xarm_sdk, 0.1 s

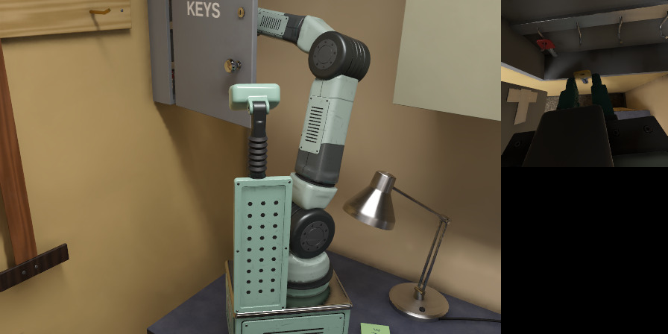R 444 161 631, 44 53 -72, 77 -64 0, 22. Camera -895 220 877, 92 -14 -36, -14 -99 2
arm.set_servo_cartesian([444.4, 161.5, 630.8, -179.7, -43.6, 50.3])
arm.set_gripper_position(199)

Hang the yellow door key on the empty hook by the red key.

arm.set_servo_cartesian([456.7, 173.8, 637.8, -179.7, -43.6, 50.3])
arm.set_gripper_position(129)
